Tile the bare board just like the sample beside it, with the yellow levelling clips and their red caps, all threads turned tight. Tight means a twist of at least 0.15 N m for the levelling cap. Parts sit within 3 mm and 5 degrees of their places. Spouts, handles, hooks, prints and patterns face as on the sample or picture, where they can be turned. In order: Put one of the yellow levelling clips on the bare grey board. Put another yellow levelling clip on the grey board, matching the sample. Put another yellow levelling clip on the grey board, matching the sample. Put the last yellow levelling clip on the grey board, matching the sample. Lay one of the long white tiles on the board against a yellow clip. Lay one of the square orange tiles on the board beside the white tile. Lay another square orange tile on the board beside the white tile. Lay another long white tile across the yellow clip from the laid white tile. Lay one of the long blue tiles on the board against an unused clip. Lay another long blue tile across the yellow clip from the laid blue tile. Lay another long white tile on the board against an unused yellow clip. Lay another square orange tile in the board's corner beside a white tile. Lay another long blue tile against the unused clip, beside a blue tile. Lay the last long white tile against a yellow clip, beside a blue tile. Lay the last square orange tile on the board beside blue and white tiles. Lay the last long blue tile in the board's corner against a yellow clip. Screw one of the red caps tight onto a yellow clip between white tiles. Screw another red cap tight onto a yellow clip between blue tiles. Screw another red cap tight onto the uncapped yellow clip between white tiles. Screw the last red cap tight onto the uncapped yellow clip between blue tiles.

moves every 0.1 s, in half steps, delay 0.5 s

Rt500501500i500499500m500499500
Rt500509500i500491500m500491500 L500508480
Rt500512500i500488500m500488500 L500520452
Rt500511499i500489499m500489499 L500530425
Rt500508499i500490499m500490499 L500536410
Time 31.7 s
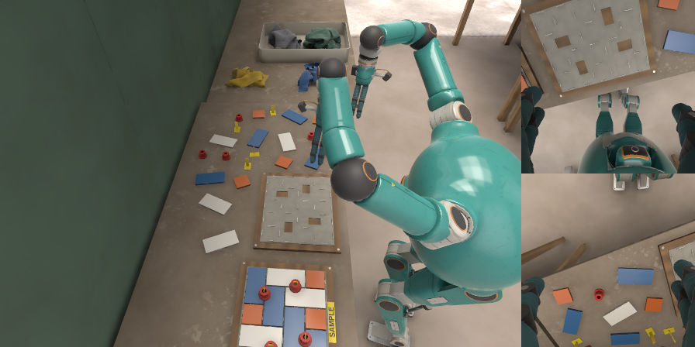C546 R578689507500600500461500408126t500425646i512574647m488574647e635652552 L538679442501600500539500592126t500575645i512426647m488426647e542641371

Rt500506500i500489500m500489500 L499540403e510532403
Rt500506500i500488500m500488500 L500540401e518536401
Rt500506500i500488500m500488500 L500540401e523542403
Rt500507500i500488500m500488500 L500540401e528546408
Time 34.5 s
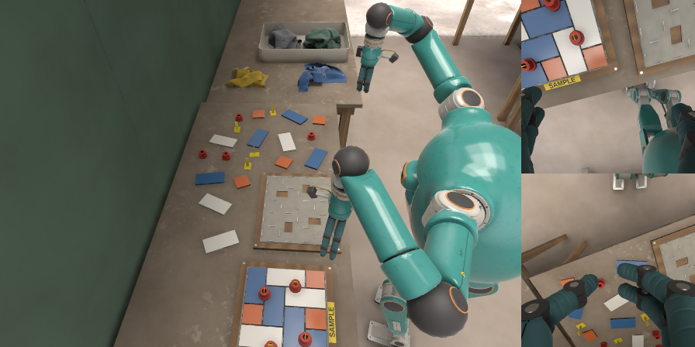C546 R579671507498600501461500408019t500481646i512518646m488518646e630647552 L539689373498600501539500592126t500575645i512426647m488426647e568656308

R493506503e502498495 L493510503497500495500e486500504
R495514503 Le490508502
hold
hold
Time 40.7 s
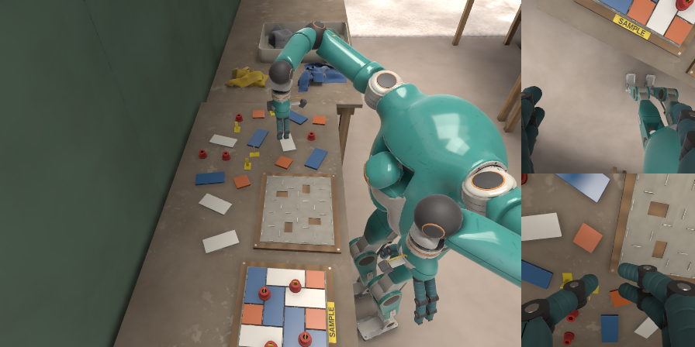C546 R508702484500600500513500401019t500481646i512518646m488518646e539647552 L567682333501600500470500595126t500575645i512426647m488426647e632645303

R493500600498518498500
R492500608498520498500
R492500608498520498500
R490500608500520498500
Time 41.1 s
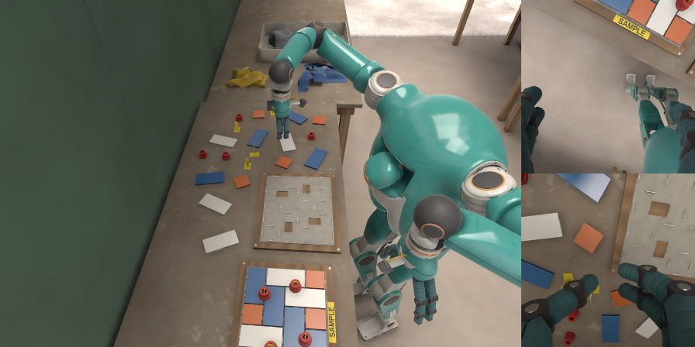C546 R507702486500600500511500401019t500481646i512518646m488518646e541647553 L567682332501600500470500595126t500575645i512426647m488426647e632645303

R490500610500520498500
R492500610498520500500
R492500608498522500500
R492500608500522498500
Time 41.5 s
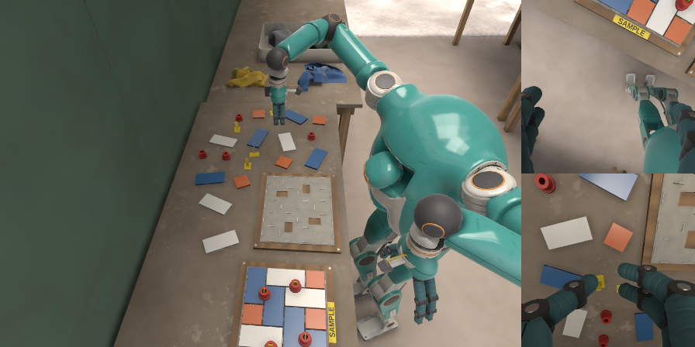C546 R506702506501600498498498400019t500481646i512518646m488518646e556645562 L567682333501600500470500595126t500575645i512426647m488426647e632645303

R492504608500520498500e519502506
R490510608498520500500
R489518606498520500500
R493532602500520498500
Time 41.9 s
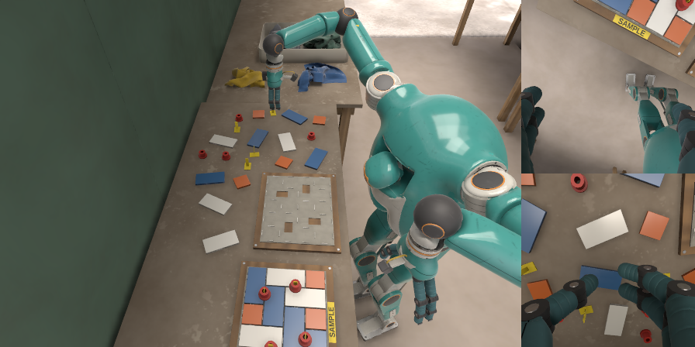C546 R503702530502600496483497402019t500481646i512518646m488518646e569641566 L567682333501600500470500595126t500575645i512426647m488426647e632645303

R492546596500520498500
R492566582500520500500
R494580567500520500500
R496584547500518500500
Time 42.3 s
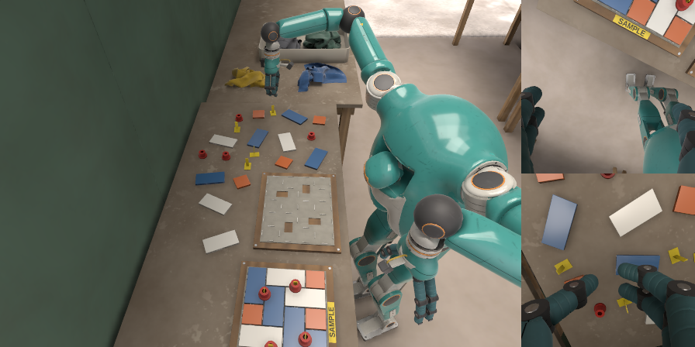C546 R501703554502600494468495406019t500481646i512518646m488518646e574641567 L567682333501600500470500595126t500575645i512426647m488426647e632645303

R498582529498516500500
R500570514500514502500
R499554506500510502500
R500528502
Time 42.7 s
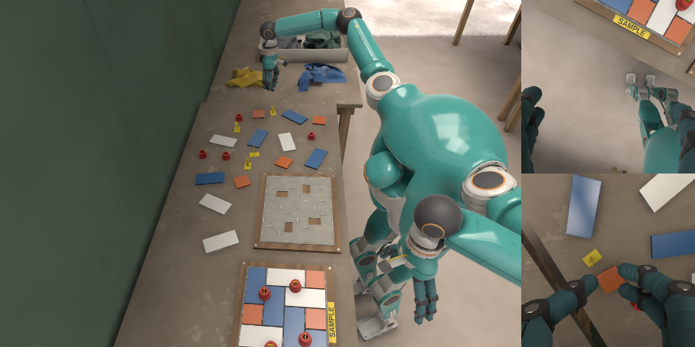C546 R499713574502600492453494412019t500481646i512518646m488518646e571642567 L567682333501600500470500595126t500575645i512426647m488426647e632645303

R500508500500502500500
hold
hold
hold
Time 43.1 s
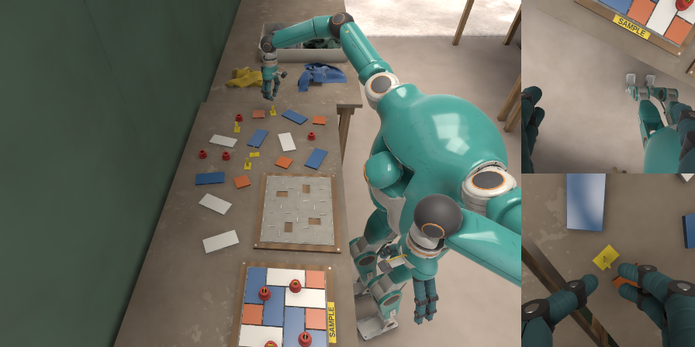C546 R499731582501600491443493418019t500481646i512518646m488518646e565646566 L567682333501600500470500595126t500575645i512426647m488426647e632645303

R498512498t500504500i500497500m500497500
R496526497t500504499i500498500m500498500
R498532498t500514495i500490497m500490497
R498530500t500503499i500498500m500498500
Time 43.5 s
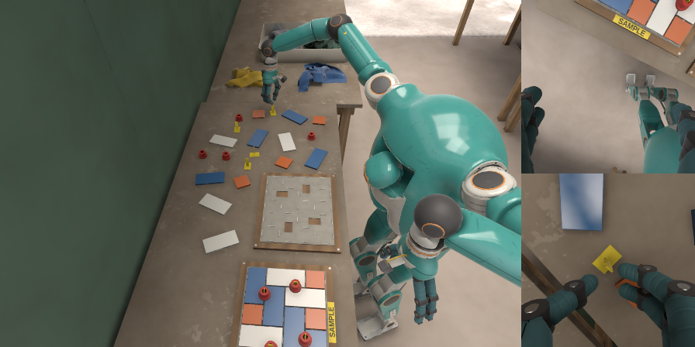C546 R499734582501600491441493420019t500481646i512518646m488518646e564647566 L567682333501600500470500595126t500575645i512426647m488426647e632645303

R500524500t500510496i500492497m500492497
R500516500t500494503i500502502m500502502
hold
Rt500493503
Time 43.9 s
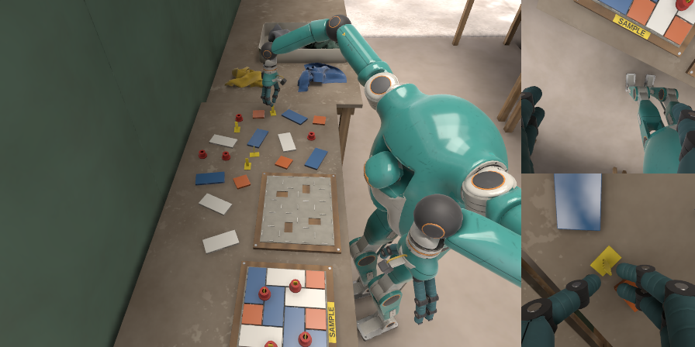C546 R498738581501600491441493420014t500485645i512516646m488516646e563648566 L567682333501600500470500595126t500575645i512426647m488426647e632645303

hold
Ri500501500m500501500
Rt500504500i500495500m500495500
Rt500505500
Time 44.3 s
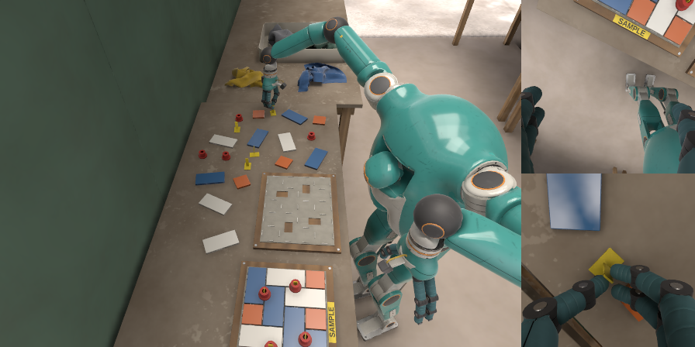C546 R498742581501600491441493420004t500490644i512511645m488511645e561650566 L567682333501600500470500595126t500575645i512426647m488426647e632645303

Rt500505500i500495500m500495500
Rt500505500i500494500m500494500
Rt500505500i500495500m500495500
Rt500503499i500497499m500497499
Rt500506497i500495497m500495497
